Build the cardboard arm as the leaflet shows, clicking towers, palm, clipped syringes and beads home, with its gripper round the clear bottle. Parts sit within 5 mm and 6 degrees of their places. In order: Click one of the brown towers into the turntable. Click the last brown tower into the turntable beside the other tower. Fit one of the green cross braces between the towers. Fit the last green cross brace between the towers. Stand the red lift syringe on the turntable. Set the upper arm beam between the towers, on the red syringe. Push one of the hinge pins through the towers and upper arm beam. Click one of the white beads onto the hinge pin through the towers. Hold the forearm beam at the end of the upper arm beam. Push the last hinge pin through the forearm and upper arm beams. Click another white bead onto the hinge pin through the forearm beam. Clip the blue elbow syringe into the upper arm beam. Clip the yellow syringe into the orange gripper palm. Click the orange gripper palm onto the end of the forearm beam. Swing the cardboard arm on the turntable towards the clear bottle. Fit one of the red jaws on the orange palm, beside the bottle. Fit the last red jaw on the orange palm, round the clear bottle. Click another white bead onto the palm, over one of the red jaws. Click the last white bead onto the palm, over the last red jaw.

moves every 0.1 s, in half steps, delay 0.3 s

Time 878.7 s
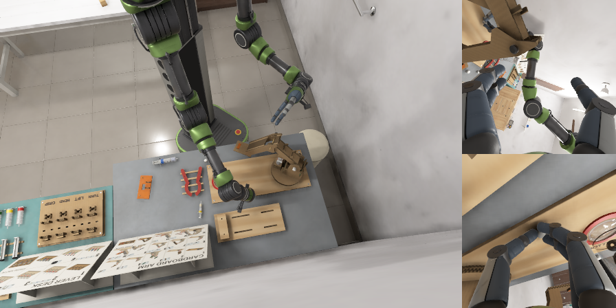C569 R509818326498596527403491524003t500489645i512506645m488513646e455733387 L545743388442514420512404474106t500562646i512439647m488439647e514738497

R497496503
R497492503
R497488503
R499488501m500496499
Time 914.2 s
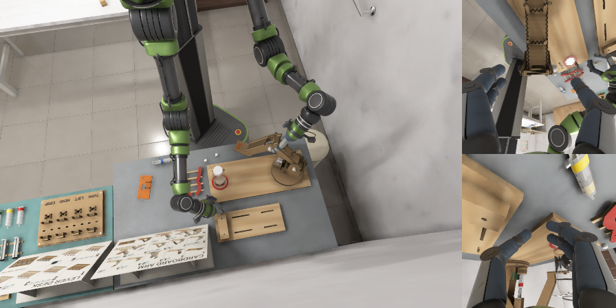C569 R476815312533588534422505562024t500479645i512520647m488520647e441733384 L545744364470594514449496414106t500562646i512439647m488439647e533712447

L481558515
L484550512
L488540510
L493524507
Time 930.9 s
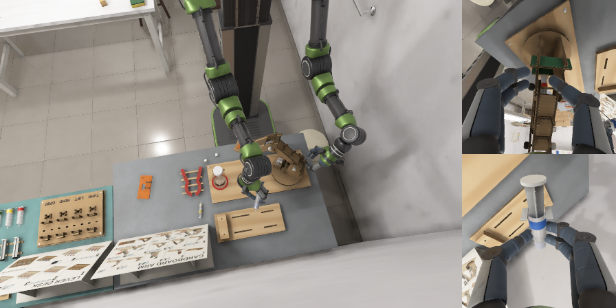C569 R525771311534589469590459482017t500483644i512517646m488515646e489714406 L583781354461591517459500409030t500524645i512477646m488477646e586730443

R575468554510438525500
R551478539507456520500
R525488523
hold
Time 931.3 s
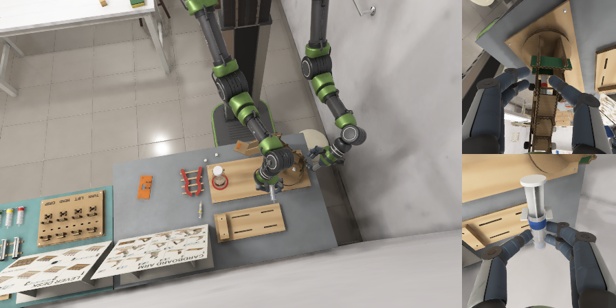C569 R539766320529595487595473517017t500483644i512517646m488515646e498711406 L583781354461591517459500409030t500524645i512477646m488477646e586730443

hold
hold
hold
hold
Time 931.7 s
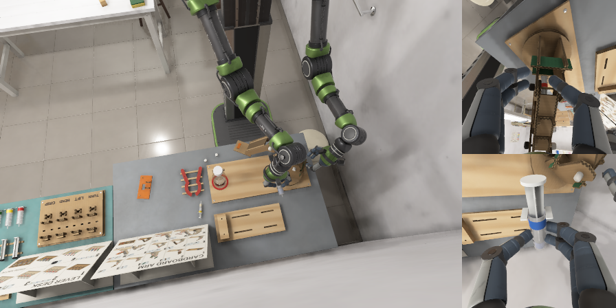C569 R543765322525596491594478526017t500482644i512517646m488515646e500710406 L583781354461591517459500409030t500524645i512477646m488477646e586730443

hold
R496498502 L496498502
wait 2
R496498502
hold
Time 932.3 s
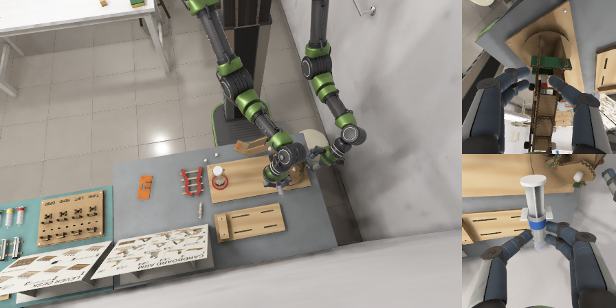C569 R542765322525596491594478526017t500482644i512517646m488515646e500710406 L583781354461591517459500409030t500524645i512477646m488477646e586730443

hold
hold
R521490524505478510500
R545480546509456519500
R563472565511442526500
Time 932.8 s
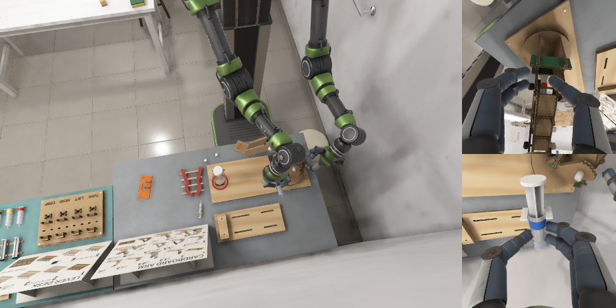C569 R542765322525596491594478526017t500482644i512517646m488515646e500710406 L583781354461591517459500409030t500524645i512477646m488477646e586730443

R566472573513438531500
R562474578513438533500
R558476579513438533500
R551478581514438535500
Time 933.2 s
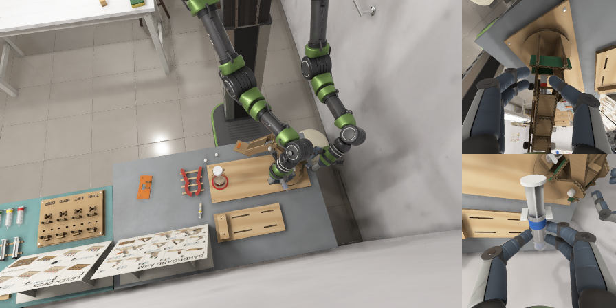C569 R549762330515599501587486547017t500482644i512517646m488515646e507708409 L582781354461591517459500409030t500524645i512477646m488477646e586730443

R545482584516440536500
R540486587517440537500
R535488583517444535500
R523492561513460525500
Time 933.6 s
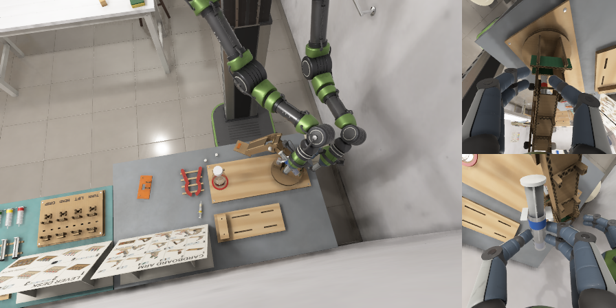C569 R559758343493599510566497575017t500482644i512517646m488515646e515707414 L583781354461591517459500409030t500524645i512477646m488477646e586730443

hold
hold
hold
hold
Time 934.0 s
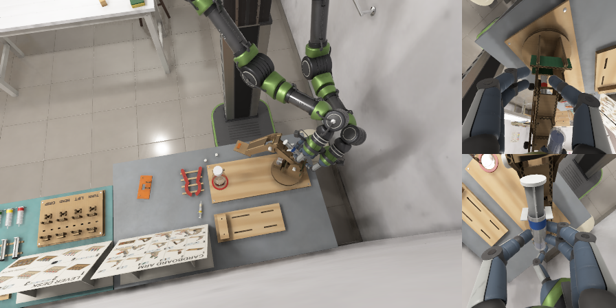C569 R564757355472595514543500590017t500482644i512517646m488515646e520706419 L583781354461591517459500409030t500524645i512477646m488477646e586730443

hold
hold
L493514505
L488528508
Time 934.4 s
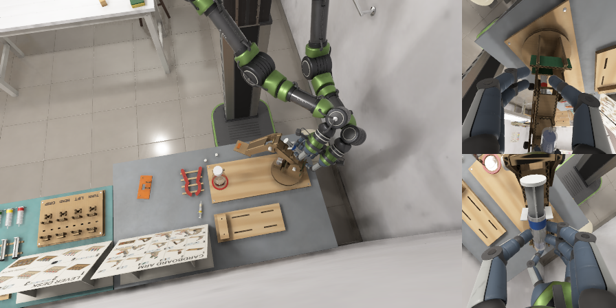C569 R564757356470594514541500591017t500482644i512517646m488515646e521706420 L583781354461591517459500409030t500524645i512477646m488477646e586730443

L485534508
L489528506
L493520502
L496516502
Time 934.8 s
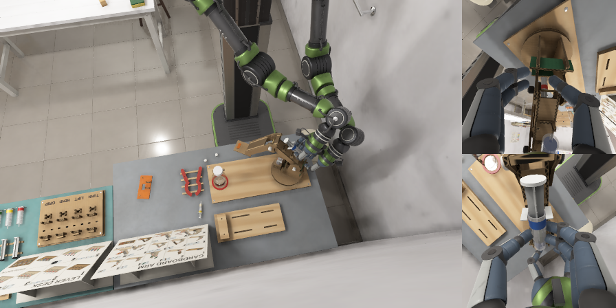C569 R564756356470594514541500591017t500482644i512517646m488515646e521706420 L581785354461591517459500409030t500524645i512477646m488477646e585730444

hold
hold
hold
hold
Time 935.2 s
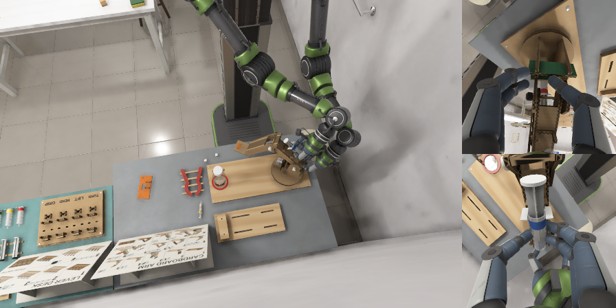C569 R564756356470594514541500591017t500482644i512517646m488515646e521706420 L581788354461591517459500409029t500523645i512477646m488477646e585730444

R490510505500498497500
R481518509498496496500 Lt500502501
R476524511497496494500
R479520511
hold
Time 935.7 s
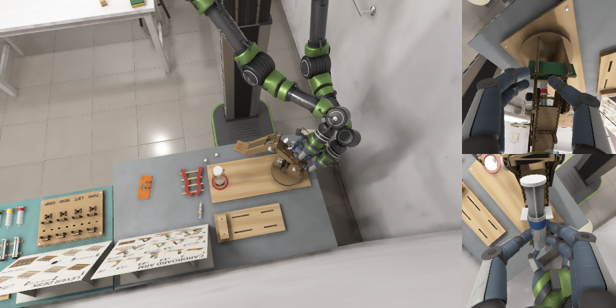C569 R564757356471595513540500592017t500482644i512517646m488515646e519708421 L581788354461591517459499409029t500523645i512477646m488477646e585730444

hold
hold
Lt500503501
Lt500503502
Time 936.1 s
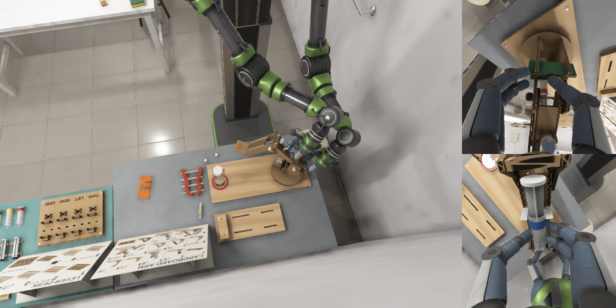C569 R561760358473595512539500592017t500482644i512517646m488515646e516712423 L581788354461591516459499409029t500523645i512477646m488477646e585730444

Rt500518493m500482492
hold
hold
Lt500503501
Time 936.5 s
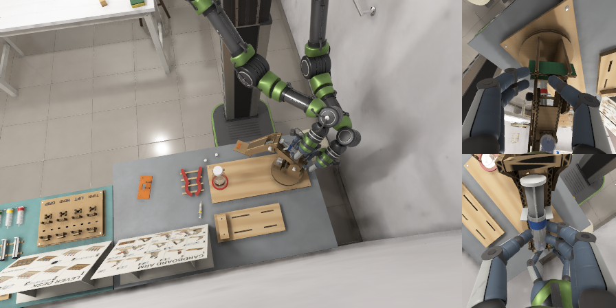C569 R561761358472595512539500592017t500482644i512517646m488515646e516712423 L581788354461591516459499409029t500524646i512477646m488477646e585730444

hold
R497500500
hold
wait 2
R496502502 Lt500504500
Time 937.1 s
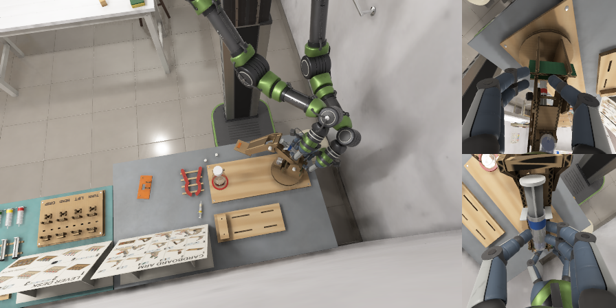C569 R561761358472595512539500592017t500482645i512516646m488515646e516712423 L581788354461591516459499409029t500524646i512477646m488477646e585730444

R493506502
R492508503
R490508505
Lt500502501
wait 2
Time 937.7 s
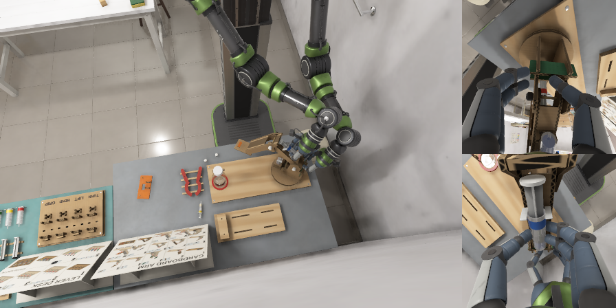C569 R560762358472595512539500592017t500482645i512516646m488515646e515713423 L581788354461591516459499409031t500525645i512477646m488477646e585730444

Lt500501501
hold
R496502502
R494506503 Lt500501501
R492508503
R490508505 Lt500501501
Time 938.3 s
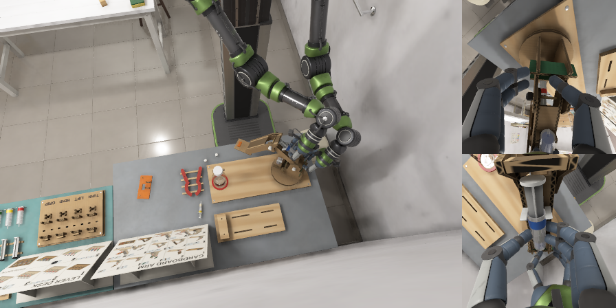C569 R559762358472595512539500592017t500482645i512516646m488515646e515713423 L581788354461591516459499409031t500525645i512477646m488477646e585730444

hold
Rt500522490i500481492m500480491
Rt500525489i500479491m500478490 Lt500500501
Rt500527486i500477489m500476488
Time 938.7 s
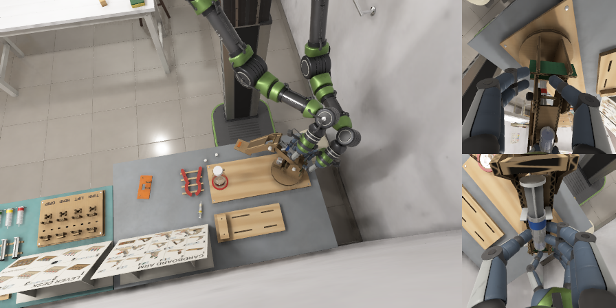C569 R559763359473595512539500592017t500482645i512516646m488515646e514714424 L581788354461591516459499409030t500525646i512477646m488477646e585730444

hold
hold
Rt500527487 Lt500501500
hold
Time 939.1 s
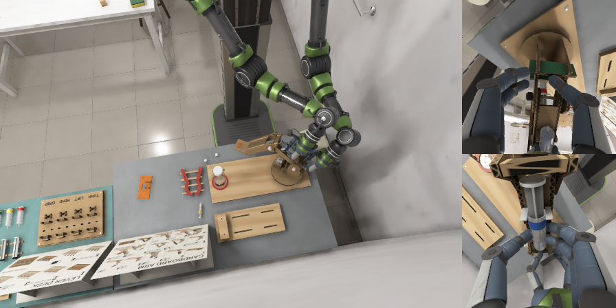C569 R559763359473595512539500592016t500483644i512516645m488515646e514714424 L581788354461591516459499409030t500524646i512477646m488477646e585730444

hold
Rt500514494i500488495m500487495
Rt500500499i500499500m500499500
Rt500499500i500501500m500501500
Rt500498500i500503500m500503500
Rt500497500i500504500m500504500
Rt500493500i500507500m500509500
Rt500493501i500506501m500510500
Rt500496501i500507501m500506500
Ri500507502
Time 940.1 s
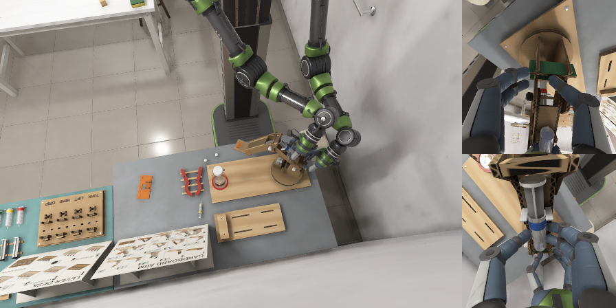C569 R558764359473595512539500592024t500478644i512519645m488519646e514714424 L581788354461591516459499409030t500524645i512477646m488477646e585730444

Ri500507501
Ri500507501
Ri500506501
R500490500i500501501
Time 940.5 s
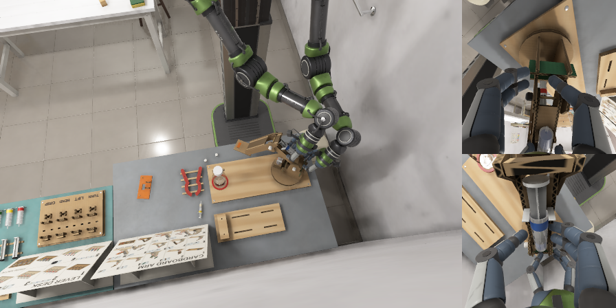C569 R558764359472595512539500592035t500473645i512524646m488526646e514714424 L581788354461591516459499409030t500524645i512477646m488477646e585730444

R506470497i500498500
R506450487499502499500i500497500 L499498504
R500436473498506496500 L500486503
R481438453495514493500 L503464497501500499500
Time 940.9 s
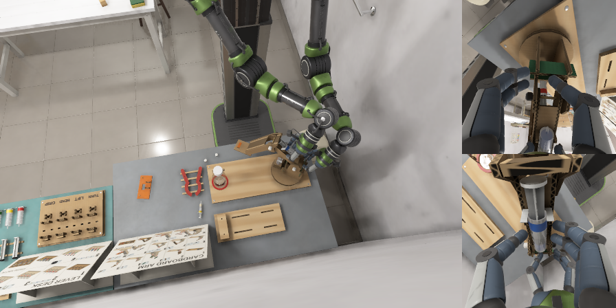C569 R558763359472595512539500592038t500473645i512529647m488526646e514714424 L581788354461591516459499409030t500524645i512477646m488477646e585730444

R454446429491524492500i500499500 L505440486497502497500
R424460412488532489500 L500420465491506492500
R401474404488536489500 L487410443487512485500t500499499
R387486408488538489500 L467408424481516480500
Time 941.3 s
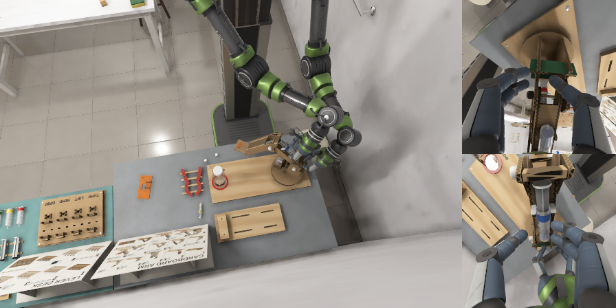C569 R558753353476596512543500590036t500473645i512527647m488526646e515711419 L581785354461591517459500409031t500525646i512477646m488477646e585730444

R378500414487538491500 L445410415476520476500
R372512424488540492500 L417422422476522476500
R367522436490540493500 L390440440478526477500
R362528447491538495500 L369460462479528478500
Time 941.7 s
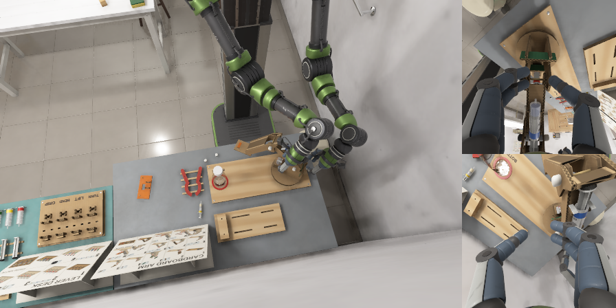C569 R542749337484598509562503579036t500473645i512526647m488526646e507710411 L579770344470595511453496412030t500524645i512477646m488477646e584726436

R359536459493538496500 L359476483483528480500
R358544469493538496500 L353488499486528482500
R360548478494538497500 L350492507487528485500
R361554490494536497500 L377494510488524489500
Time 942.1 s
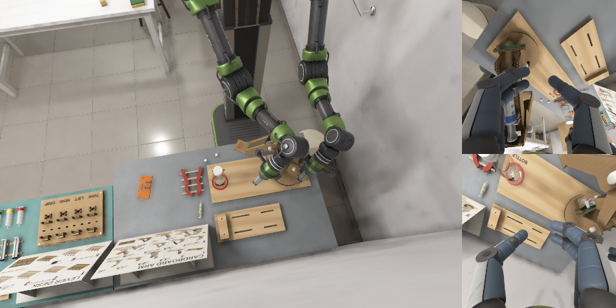C569 R520754325490599507578504562036t500473645i512526647m488526646e496713407 L561761333485599502439493421030t500524645i512477646m488477646e575724431

R361556498497536497500 L425494508
R363560508497536497500
R366562516497538497500 L492498503
R372564525499536499500
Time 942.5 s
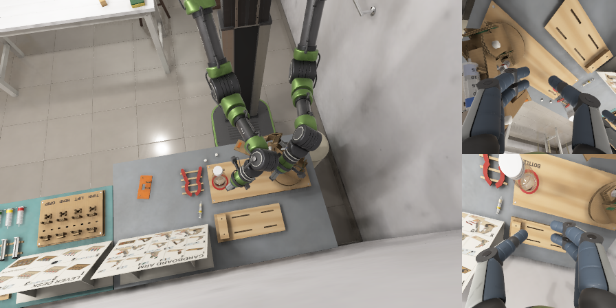C569 R496762321494600506590503543036t500473645i512526647m488526646e485717407 L538760333494600497427493432030t500524645i512477646m488477646e566724431

R377562531499536499500 L500500503500500500500
R380562540499534499500
R380562545499534499500
R381564554499536499500
